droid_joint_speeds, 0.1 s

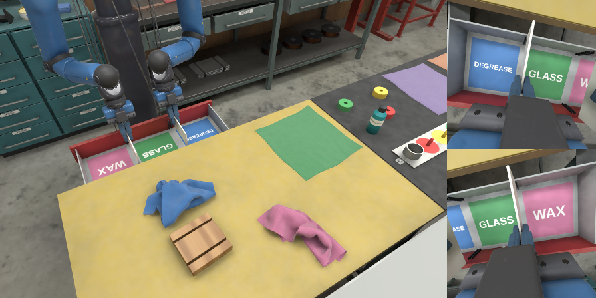R joints -25 -24 131 -6 -93 23, 322 -132 827, 26 0 -97, 1 -100 0, 8. L joints -46 -18 126 -15 -94 44, 321 48 828, 34 1 -94, 1 -100 0, 7. Torso joints 668. Base. Camera 1144 -189 1564, -60 33 -73, 47 88 0

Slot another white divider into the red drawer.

[-0.02, -0.03, -0.03, 0.00, 0.06, 0.03, 1.00, -0.03, -0.04, -0.05, -0.01, 0.09, 0.05, 1.00, 0.000, 0.000, 0.000, 0.00]
